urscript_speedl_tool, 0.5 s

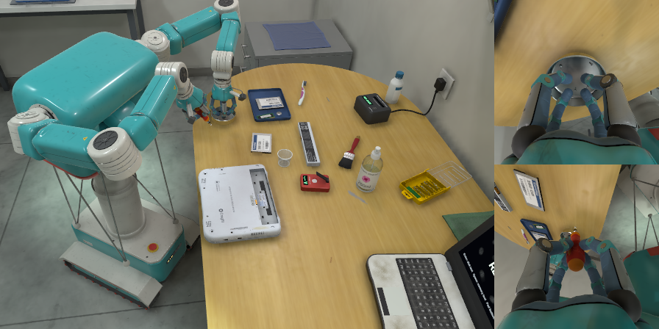R -127 761 1024, 27 87 41, -82 -1 57, 17, tips 0 -16 122, 14 0 122, 0 14 122, -16 0 122. L -64 899 1207, 0 100 0, 16 0 -99, 22, tips 0 18 123, 18 0 123, 0 -18 123, -18 0 123. Base. Camera 1674, 2 69 72, 100 -3 0

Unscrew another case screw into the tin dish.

speedl(in_tool([-0.056, 0.086, 0.094, -0.15, -0.49, 1.16]), a=5) # right
rq_move(251) # right
set_thumb([0.000, 0.000, 0.000]) # right
set_index([0.000, 0.000, 0.000]) # right
set_middle([0.000, 0.000, 0.000]) # right
set_ring([0.000, 0.000, 0.000]) # right
speedl(in_tool([0.000, 0.000, 0.000, 0.00, 0.00, 0.00]), a=5) # left
rq_move(211) # left
set_thumb([0.000, 0.000, 0.000]) # left
set_index([0.000, 0.000, 0.000]) # left
set_middle([0.000, 0.000, 0.000]) # left
set_ring([0.000, 0.000, 0.000]) # left
set_base([0.000, 0.000, 0.000])
